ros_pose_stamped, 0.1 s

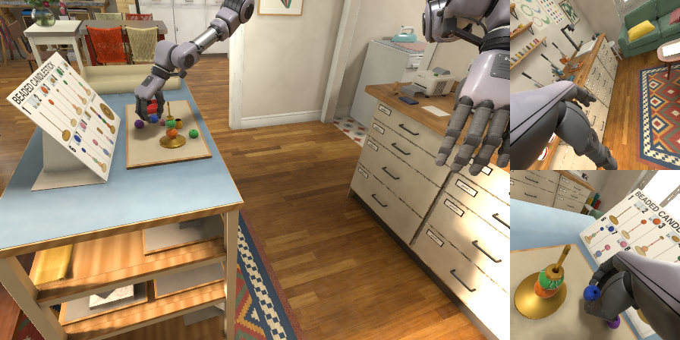R 461 -410 88, 0 1 -100, 98 -18 -1, 25, tips 14 27 124, 22 67 125, 5 66 125, -12 42 56, -28 40 51. L 592 424 332, 0 0 -100, -100 0 0, 96, tips 15 12 123, 26 -105 124, 5 -106 125, -16 -106 122, -40 -102 103. Base. Camera 1092 346 542, -72 -38 -58, -51 86 6
right_pose: {position: {x: 0.4612, y: -0.4098, z: 0.0882}, orientation: {x: -0.768, y: -0.641, z: -0.001, w: 0.004}}
right_gripper: {position: 0.0247}
right_thumb: {thumb_x: 0.0142, thumb_y: 0.0268, thumb_z: 0.1241}
right_index: {index_x: 0.0223, index_y: 0.0673, index_z: 0.1253}
right_middle: {middle_x: 0.0050, middle_y: 0.0658, middle_z: 0.1254}
right_ring: {ring_x: -0.0117, ring_y: 0.0419, ring_z: 0.0560}
right_little: {little_x: -0.0277, little_y: 0.0399, little_z: 0.0510}
left_pose: {position: {x: 0.5925, y: 0.4242, z: 0.3324}, orientation: {x: -0.707, y: 0.707, z: 0.000, w: 0.000}}
left_gripper: {position: 0.0960}
left_thumb: {thumb_x: 0.0150, thumb_y: 0.0120, thumb_z: 0.1231}
left_index: {index_x: 0.0259, index_y: -0.1054, index_z: 0.1244}
left_middle: {middle_x: 0.0050, middle_y: -0.1062, middle_z: 0.1253}
left_ring: {ring_x: -0.0161, ring_y: -0.1063, ring_z: 0.1217}
left_little: {little_x: -0.0397, little_y: -0.1020, little_z: 0.1032}
base: {forward: 0.0000, left: 0.0000, turn_left: 0.000}

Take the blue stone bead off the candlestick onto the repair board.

right_pose: {position: {x: 0.4617, y: -0.4162, z: 0.0472}, orientation: {x: -0.768, y: -0.641, z: -0.001, w: 0.001}}
right_gripper: {position: 0.0100}
right_thumb: {thumb_x: 0.0158, thumb_y: 0.0408, thumb_z: 0.1203}
right_index: {index_x: 0.0213, index_y: 0.0597, index_z: 0.1233}
right_middle: {middle_x: 0.0050, middle_y: 0.0592, middle_z: 0.1231}
right_ring: {ring_x: -0.0116, ring_y: 0.0420, ring_z: 0.0560}
right_little: {little_x: -0.0275, little_y: 0.0399, little_z: 0.0509}
left_pose: {position: {x: 0.5927, y: 0.4244, z: 0.3326}, orientation: {x: -0.707, y: 0.707, z: 0.000, w: 0.000}}
base: {forward: 0.0001, left: 0.0001, turn_left: 0.000}
